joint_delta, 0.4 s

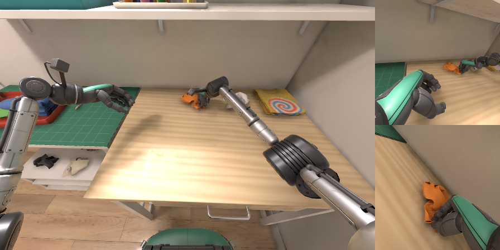R joints 66 10 -42 58 28 -59 14, 728 -75 22, 9 0 -100, 96 26 9, 0, tips 15 37 125, 21 47 125, 5 48 124, -12 47 122, -28 49 109. L joints 30 39 4 108 75 -77 29, 541 223 164, -4 -71 -71, -100 7 0, 36, tips 15 -21 124, 21 -73 125, 4 -72 125, -13 -73 122, -27 -75 109. Torso joints 192. Base. Head 0 36. Camera 169 0 457, 68 0 -73, 0 -100 0

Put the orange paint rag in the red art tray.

R471545502638466463549500t504532485i498483492m500493496r500500500l501500500 L501500499499500500500499t500500500i500501500m500500500r500500500l500500500 B500500500
